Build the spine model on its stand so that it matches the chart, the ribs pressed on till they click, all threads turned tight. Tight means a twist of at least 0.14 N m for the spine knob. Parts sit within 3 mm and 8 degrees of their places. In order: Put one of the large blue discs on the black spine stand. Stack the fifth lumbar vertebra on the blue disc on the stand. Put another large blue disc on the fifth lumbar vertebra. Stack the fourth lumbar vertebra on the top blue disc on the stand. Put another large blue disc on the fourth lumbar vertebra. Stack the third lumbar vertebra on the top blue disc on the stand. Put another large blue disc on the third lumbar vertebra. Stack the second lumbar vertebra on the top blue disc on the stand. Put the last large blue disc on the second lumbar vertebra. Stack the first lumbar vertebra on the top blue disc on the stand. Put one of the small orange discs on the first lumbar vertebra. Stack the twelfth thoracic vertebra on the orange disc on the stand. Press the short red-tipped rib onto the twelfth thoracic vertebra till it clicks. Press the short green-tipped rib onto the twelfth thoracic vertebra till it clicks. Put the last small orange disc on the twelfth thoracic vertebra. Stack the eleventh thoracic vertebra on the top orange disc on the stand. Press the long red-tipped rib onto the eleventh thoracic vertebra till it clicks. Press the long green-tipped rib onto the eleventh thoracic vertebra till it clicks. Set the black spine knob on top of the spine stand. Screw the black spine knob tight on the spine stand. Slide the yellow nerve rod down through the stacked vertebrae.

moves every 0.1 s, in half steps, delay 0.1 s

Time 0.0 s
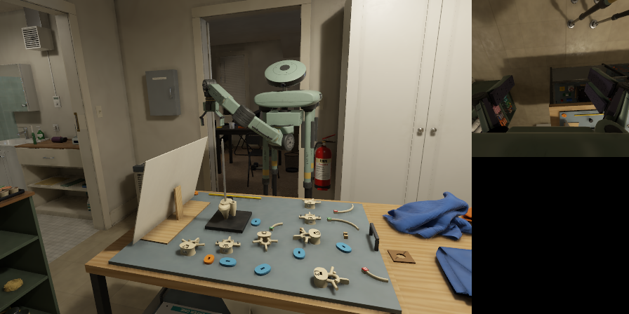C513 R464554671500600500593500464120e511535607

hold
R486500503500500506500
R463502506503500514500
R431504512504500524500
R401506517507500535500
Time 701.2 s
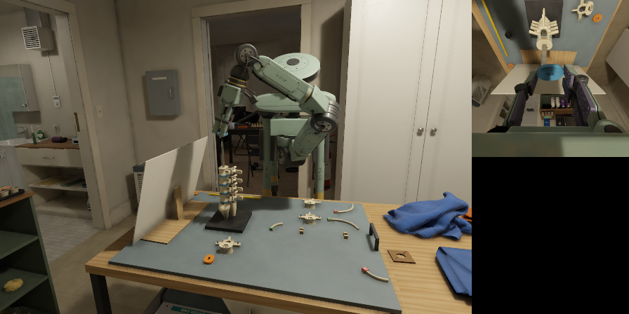C513 R488533482467594504472495404046e581527497

R497504508
hold
hold
hold
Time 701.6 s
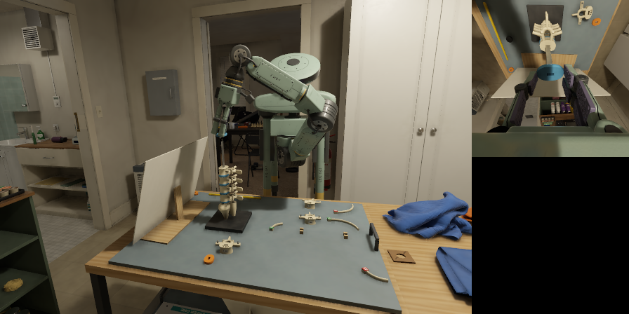C513 R488533485470596502472493404046e579527497

R500504500
R500510500
R501512499501500499500
R501512499
R500510500
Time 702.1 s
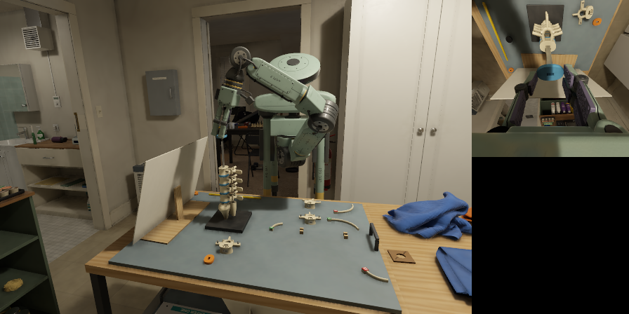C513 R488535485471596502472494404046e579527496

hold
R500502500
R501502499
R503502500
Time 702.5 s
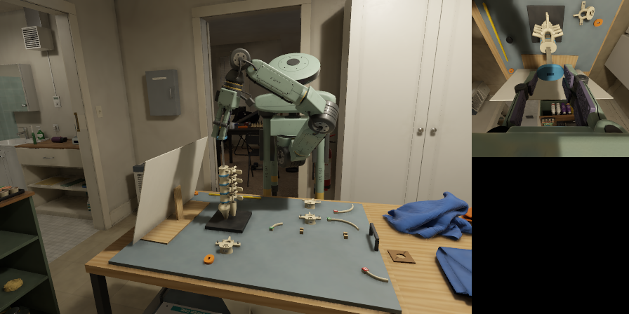C513 R488536485471596503472494404046e579528496

R503502500
R500502500
R500506500
R499510501
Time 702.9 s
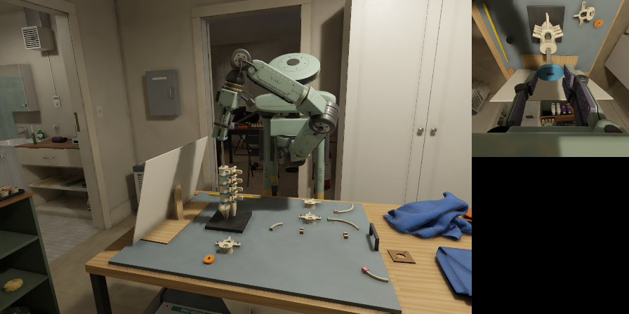C513 R488537485471596503472494404046e580528496

R499512501
R500510500
R500508500
R501504499
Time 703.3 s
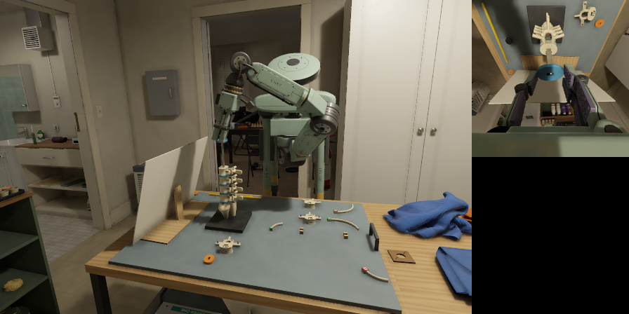C513 R488539485471596503472494404046e581529495

hold
R500502497
R499502499
R497502500
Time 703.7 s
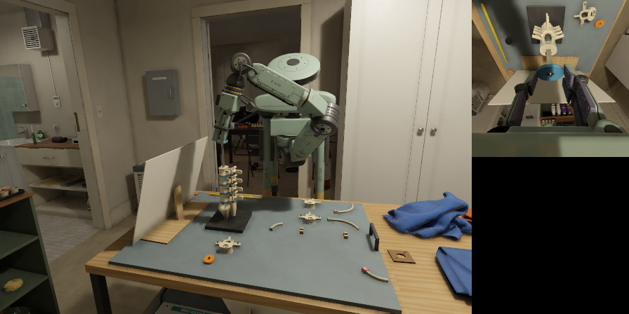C513 R488540484471596503472494404046e581529495

R499506501
R500508500
R500506500
hold
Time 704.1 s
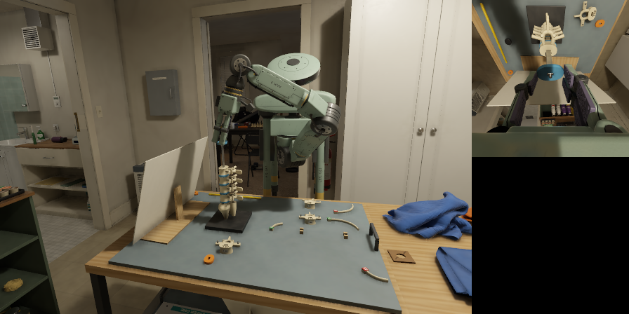C513 R488541484471596503472494404046e581530495

hold
R500514500
R500532500
R500552500
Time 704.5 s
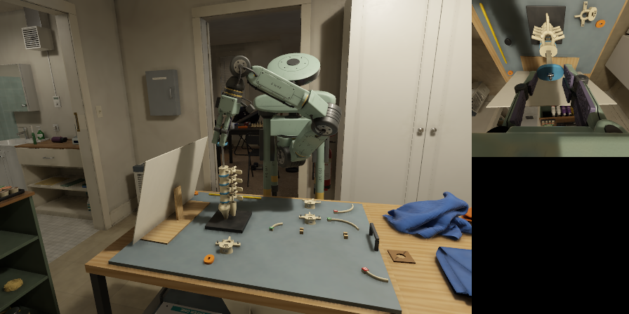C513 R488544485471596502472494404046e582531494

R500564500e521536482
R500568500
R500564500
R500552500
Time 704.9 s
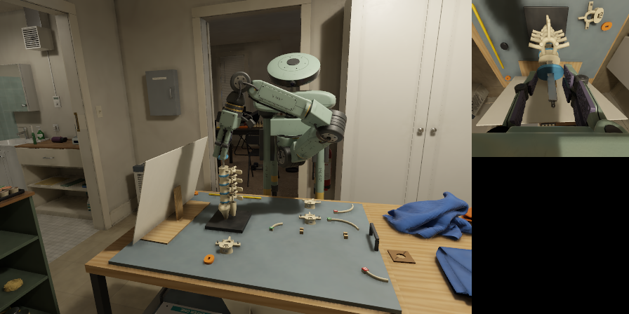C513 R488557485471596502472494404046e586538491

R501536501
R501518501
R500504500500500500513
hold
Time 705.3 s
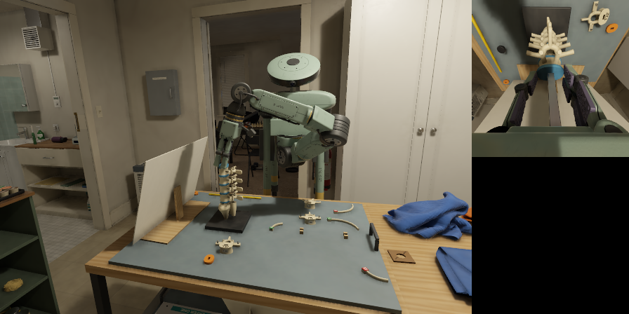C513 R488562485471596503472494404046e588540490

R500500500
hold
hold
hold
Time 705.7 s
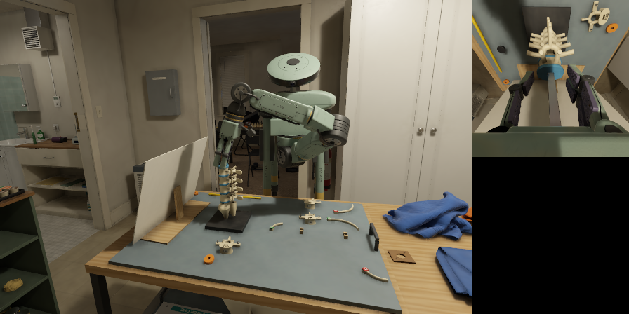C513 R488562485471596503472494404059e588540490

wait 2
R523492497
R550484493
R585478489500496503500e569516519
R609478485500492506500e590526526
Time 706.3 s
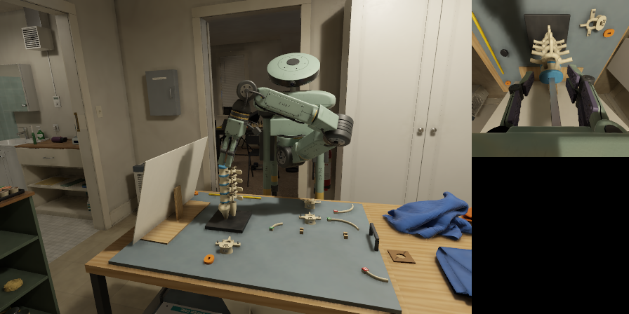C513 R497559483470595502473494404059e596541493

R626484479500488506500e603532536
R629490476500486503500e603526547
R627492478500488500500e597504567
R625492481500492497500e583500567
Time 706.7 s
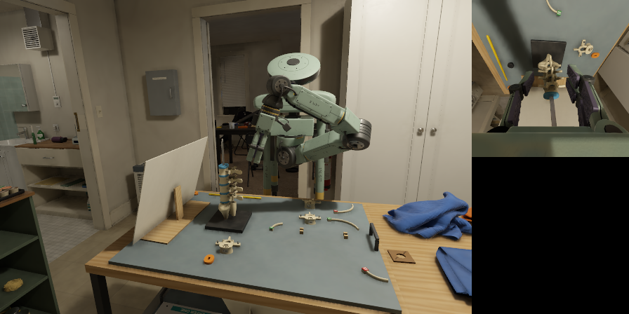C513 R520557479467594499481492402059e612546499

R599492486500494494500
R569494490500496494500e534494537
R535496493e517486526
R514498497
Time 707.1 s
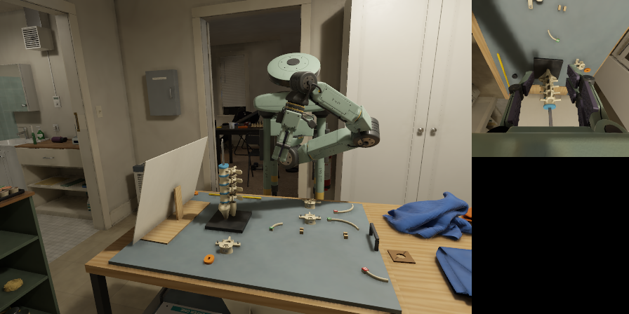C513 R539555477469595497485492401059e626545511

hold
R500502500501500499500
hold
B497497500
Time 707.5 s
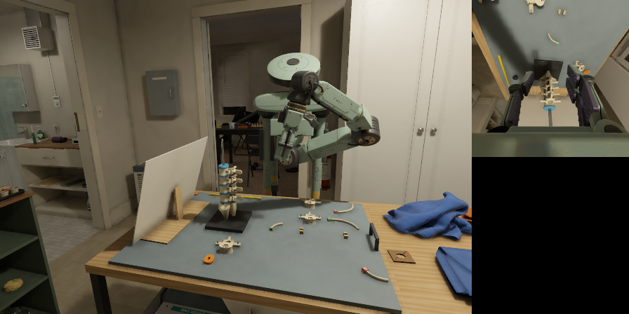C513 R539555476470595498485493401059e626545511

B494491500
B489484500
B485478500
B480473500
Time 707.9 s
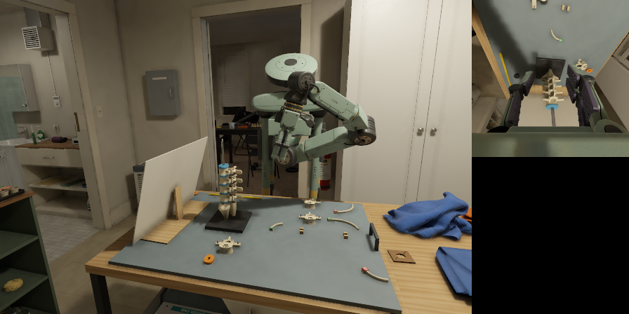C513 R536555481470595498484493401059e624545514

B477467500
B474463500
B472460500
B470458500
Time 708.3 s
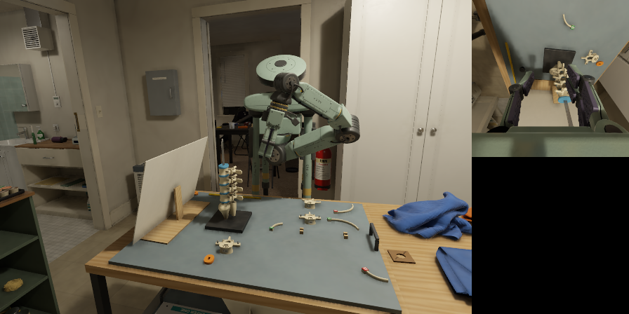C513 R524555496470595498484493401059e611545531

B469457500
B470457500
B470457500
B472460500
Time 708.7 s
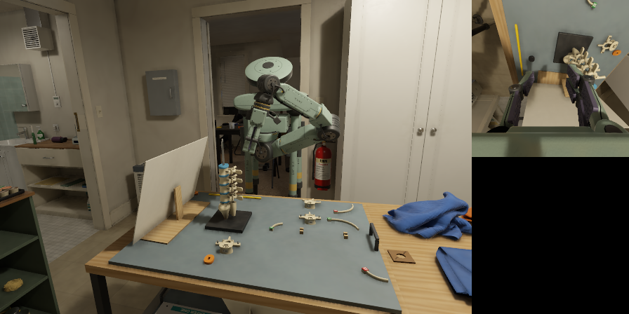C513 R510555513470595498485493401059e597545548

B473462500
B475465500
B479470500
B483476499
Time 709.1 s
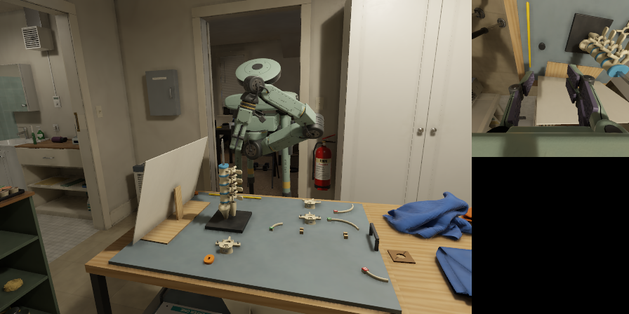C513 R499555528470595498484493401059e586544562

B487482500
B491488500
B496494500
hold
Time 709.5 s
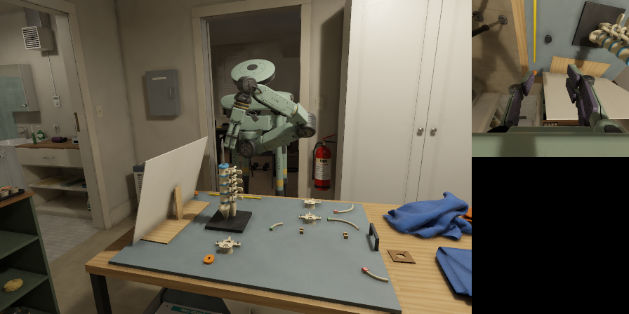C513 R495555533470595498484493401059e582544568

hold
hold
hold
hold
R521514493500492500500
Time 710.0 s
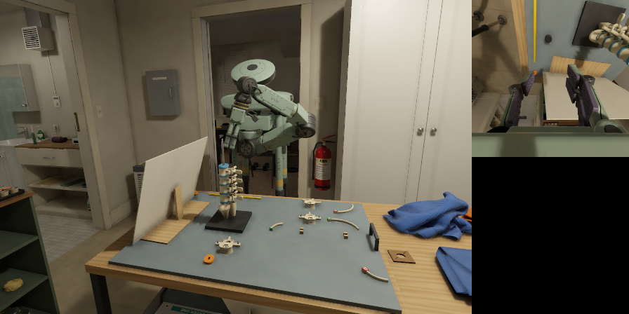C513 R495555533470595498484493401059e582545567

R545530486499482501500
R575548479497470503500e563514572
R593560472496464504500e570520588
R608568469497458506500e570540588
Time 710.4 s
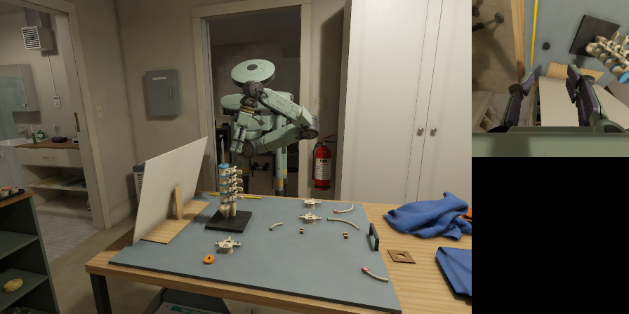C513 R506562529470595492500492400059e593548579

R609570468497458508500e563560578
R609572468497458508500e555566575
R609570468497458508500
R610572467496456510500
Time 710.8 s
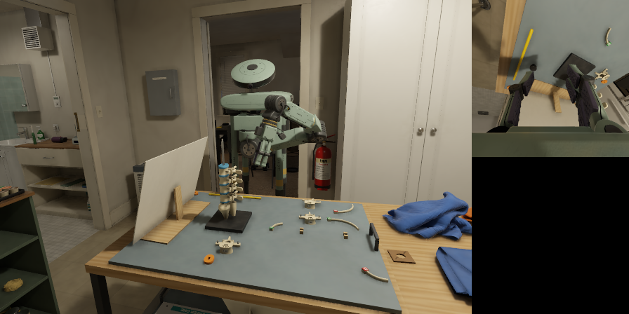C513 R528577523468593481530491405059e605561595

R610572467497456511500
R612572468499458513500
R612570468497460514500
R609570468497460514500
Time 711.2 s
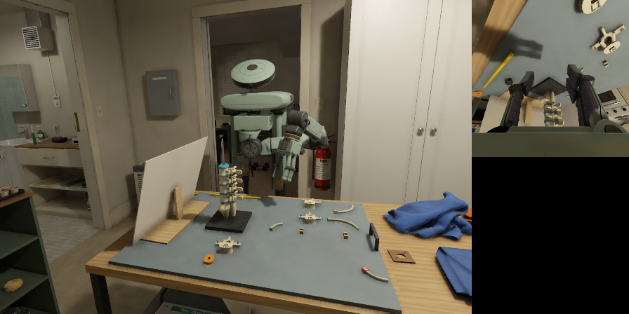C513 R548590516467590471554493416059e609571606

R602566469497462514500
R582552475497468511500e503552531
R561538482497478508500
R533520490499488504500
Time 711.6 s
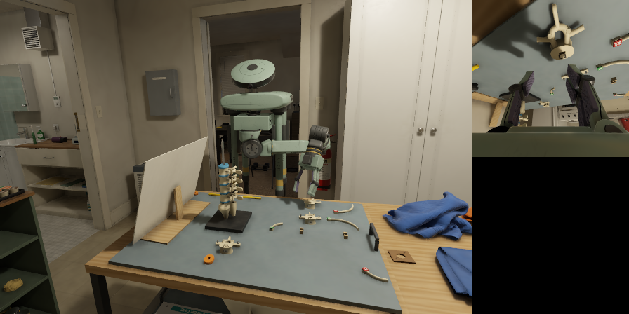C513 R570604510467585460576499435059e611585617

R510508496
hold
hold
R500498500
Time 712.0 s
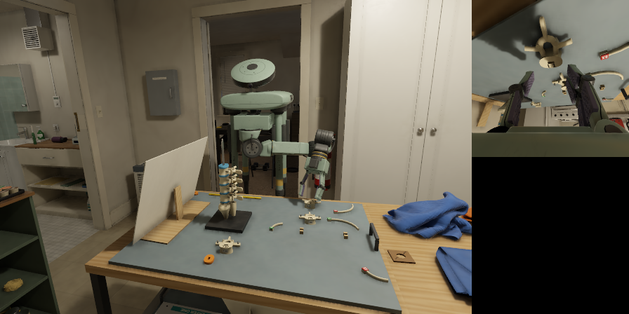C513 R573606509467585459578500438059e611586617

hold
hold
R501498499
hold
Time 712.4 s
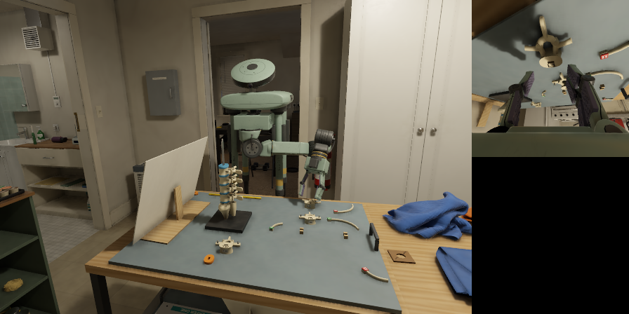C513 R573606509467585459578500438059e611586617

hold
hold
R500518500500498500500
R500536500499496501500
R500542500
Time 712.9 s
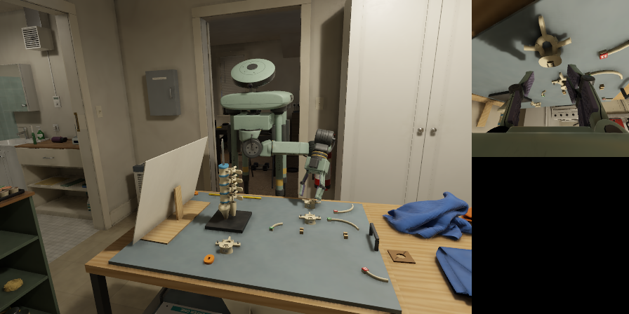C513 R573608509467585458579500438059e611588618

R501534501
R500520500
R500508500
hold
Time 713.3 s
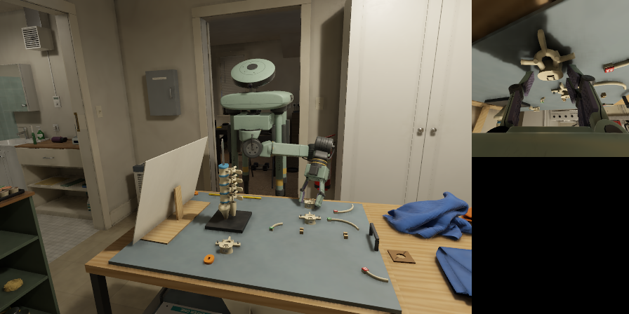C513 R573614509467584458579500439059e611590619

R500500500500500500476
hold
hold
hold
